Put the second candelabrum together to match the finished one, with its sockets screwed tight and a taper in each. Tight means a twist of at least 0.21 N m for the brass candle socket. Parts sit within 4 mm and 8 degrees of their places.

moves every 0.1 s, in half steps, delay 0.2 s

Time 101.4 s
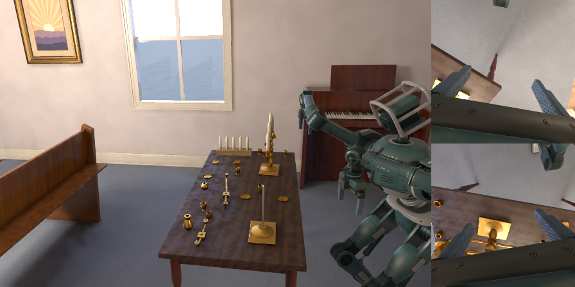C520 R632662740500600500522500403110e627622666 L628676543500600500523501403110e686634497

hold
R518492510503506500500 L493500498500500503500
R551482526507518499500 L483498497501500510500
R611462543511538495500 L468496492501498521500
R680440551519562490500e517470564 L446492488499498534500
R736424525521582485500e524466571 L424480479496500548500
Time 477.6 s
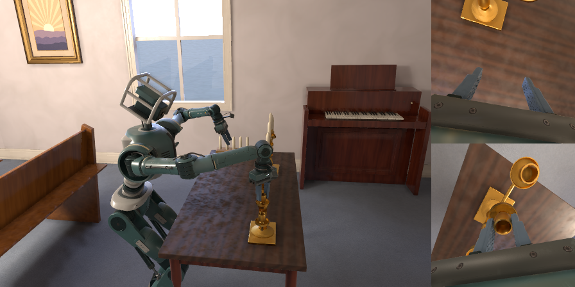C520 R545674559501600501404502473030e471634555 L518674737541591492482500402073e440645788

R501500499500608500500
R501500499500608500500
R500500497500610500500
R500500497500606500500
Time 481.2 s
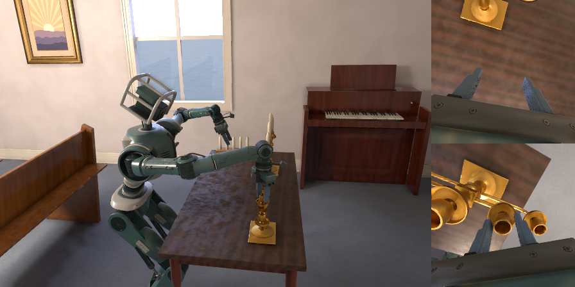C520 R545674558501600501562500421040e472634556 L518675737541591492482500402073e440645788

R500500500500392500500
R500500500499396501500
R500500500500420500500
R500500500500446500500
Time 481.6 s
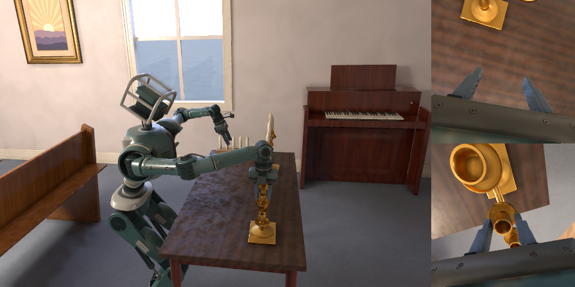C520 R545674558501600501600499491040e472634556 L518675737541591492482500402073e440645788

R500500500500456500500
R500500500500462500500
R500500500500478500500
hold
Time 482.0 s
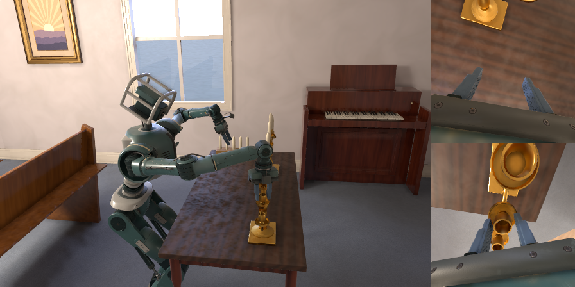C520 R545674558501600501596498529040e472634555 L518675737541591492482500402073e440645788

hold
R500500500500500500461
hold
hold
hold
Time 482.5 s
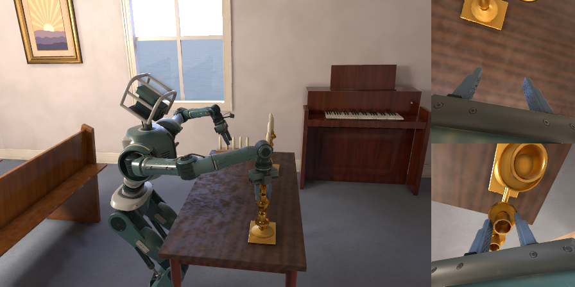C520 R545674558501600501595499531031e472634555 L518675737541591492482500402073e440645788

hold
hold
R500500500500504500500
R500500500500528500500
R500500500500554500500
